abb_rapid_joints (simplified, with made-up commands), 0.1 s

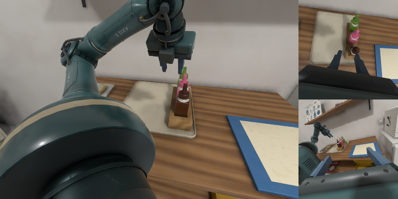R joints 18 38 40 123 -59 91 -19, 337 -280 266, 36 93 -7, 93 -37 -7, 110. L joints -24 98 69 131 -89 115 80, 327 396 253, 42 35 -84, 64 -77 0, 40. Torso joints 237. Base. Head 61 34. Camera 72 78 404, 40 73 -56, 88 -48 0
T_ROB_R: MoveAbsJ [17.8,37.5,40.2,122.9,-58.7,91.1,-18.6], v10, fine, tool0;
T_ROB_R: g_MoveTo 110.0;
T_ROB_L: MoveAbsJ [-24.1,97.6,68.8,131.3,-89.0,115.1,80.1], v10, fine, tool0;
T_ROB_L: g_MoveTo 39.6;
Set_torso [237.2];
Set_base [0.0,0.0,0.0];
Set_head [61.5,33.8];

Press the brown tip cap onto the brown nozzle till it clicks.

T_ROB_R: MoveAbsJ [18.0,37.7,40.2,122.9,-58.7,91.0,-18.3], v10, fine, tool0;
T_ROB_L: MoveAbsJ [-5.0,97.6,51.8,132.4,-86.1,115.2,80.0], v800, fine, tool0;
Set_torso [235.6];
Set_base [-0.1,-0.2,0.0];
